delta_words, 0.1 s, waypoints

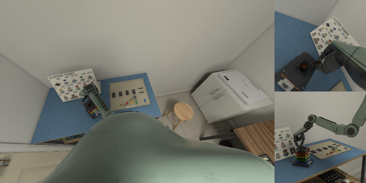R -459 783 409, 0 100 -1, -85 0 52, 2, tips 19 42 148, 21 73 150, 8 53 80, -13 49 72. Base. Camera 941, 0 85 53, 100 0 0

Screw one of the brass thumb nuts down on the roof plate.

R up 1 cw 23 close 2t503512496i502487496m500500497r500501497 B500500500
